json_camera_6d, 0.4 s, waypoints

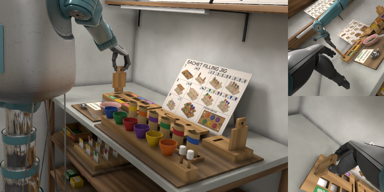R -131 -151 1728, -7 96 26, 88 -6 47, 31, tips 15 23 124, 21 72 126, 4 65 124. L -425 -123 1640, 44 83 35, -87 49 -8, 96, tips 15 12 123, 21 -106 124, 4 -106 125. Base. Camera 495, 7 -96 -26
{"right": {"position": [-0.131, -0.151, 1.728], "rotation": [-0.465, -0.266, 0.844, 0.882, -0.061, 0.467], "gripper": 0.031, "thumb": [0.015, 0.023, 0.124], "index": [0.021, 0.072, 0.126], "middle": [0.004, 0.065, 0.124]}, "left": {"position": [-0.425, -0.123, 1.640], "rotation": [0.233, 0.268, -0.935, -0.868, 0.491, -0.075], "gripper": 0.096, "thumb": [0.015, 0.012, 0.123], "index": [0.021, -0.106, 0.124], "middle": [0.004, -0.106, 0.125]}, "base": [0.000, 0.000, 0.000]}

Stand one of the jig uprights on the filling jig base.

{"right": {"position": [-0.133, -0.146, 1.727], "rotation": [-0.471, -0.261, 0.843, 0.879, -0.064, 0.472], "gripper": 0.016, "thumb": [0.016, 0.032, 0.122], "index": [0.021, 0.061, 0.123], "middle": [0.004, 0.065, 0.124]}, "left": {"position": [-0.425, -0.123, 1.640], "rotation": [0.233, 0.268, -0.935, -0.868, 0.491, -0.075], "gripper": 0.096, "thumb": [0.015, 0.012, 0.123], "index": [0.021, -0.106, 0.124], "middle": [0.004, -0.106, 0.125]}, "base": [0.000, 0.000, 0.000]}
